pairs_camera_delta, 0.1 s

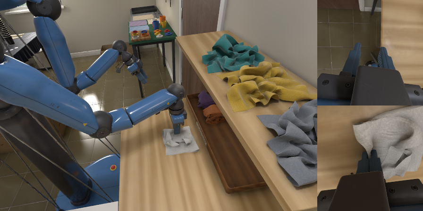R 88 123 843, 8 79 60, 17 59 -79, 5. L -81 -154 1009, 53 65 54, -2 65 -76, 37. Base. Camera 668, -8 -76 -65

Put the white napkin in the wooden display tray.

R: position x=-3 y=-15 z=-28 rotation rx=-1.5 ry=-0.6 rz=-1.4 grip=-5 | L: position x=+0 y=+0 z=-1 | base forward=+0 left=+0 turn_left=+0.0
